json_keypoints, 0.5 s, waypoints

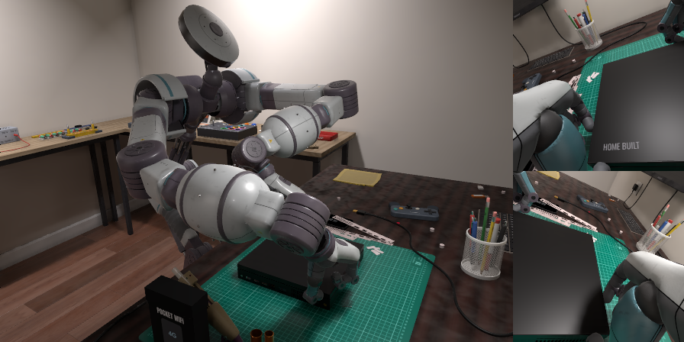R 915 -315 782, -9 6 -99, 22 98 4, 31, tips 24 23 136, 24 93 138, 9 55 93. L 672 -157 783, 9 -8 -99, -82 -58 -2, 30, tips 23 -23 136, 24 -93 138, 9 -54 93. Base. Camera 1271 -886 1273, -67 67 -31, 72 70 -3
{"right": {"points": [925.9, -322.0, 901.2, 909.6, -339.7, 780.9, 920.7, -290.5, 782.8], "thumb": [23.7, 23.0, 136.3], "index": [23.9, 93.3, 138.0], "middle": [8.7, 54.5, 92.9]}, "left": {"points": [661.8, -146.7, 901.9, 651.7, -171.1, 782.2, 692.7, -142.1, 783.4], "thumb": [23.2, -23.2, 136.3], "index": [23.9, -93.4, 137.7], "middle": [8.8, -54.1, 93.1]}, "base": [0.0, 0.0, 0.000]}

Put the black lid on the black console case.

{"right": {"points": [921.6, -315.8, 895.3, 907.4, -328.0, 775.4, 914.4, -293.7, 776.2], "thumb": [25.8, 30.0, 135.2], "index": [24.9, 89.4, 137.5], "middle": [8.7, 54.1, 91.6]}, "left": {"points": [668.8, -152.1, 900.0, 663.5, -172.4, 780.6, 692.1, -152.2, 781.0], "thumb": [25.2, -28.0, 136.1], "index": [24.7, -91.6, 137.8], "middle": [8.8, -54.2, 93.2]}, "base": [0.0, -0.2, 0.000]}
